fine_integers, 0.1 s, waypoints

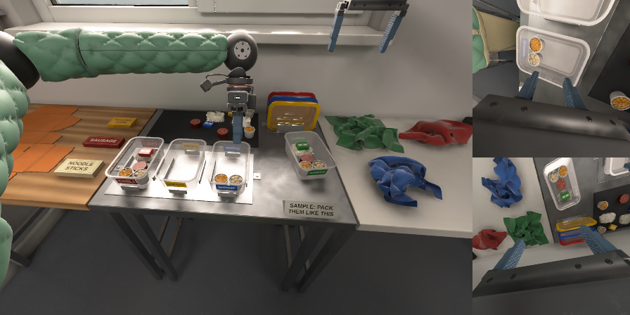R 710 -245 1138, 0 0 -100, 0 100 0, 110. L 592 37 935, -39 -1 -92, 92 -1 -39, 49. Head 5 42. Camera 145 5 1268, 73 6 -68, 8 -100 0
71013,-24526,113823,-2,-31399,7,11000,59224,3723,93515,-20176,-19972,4214,4897,815,7346

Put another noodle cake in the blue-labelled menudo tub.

71029,-24444,113794,0,-31407,22,11000,65126,4070,92961,-21044,-20715,3336,6177,815,7345
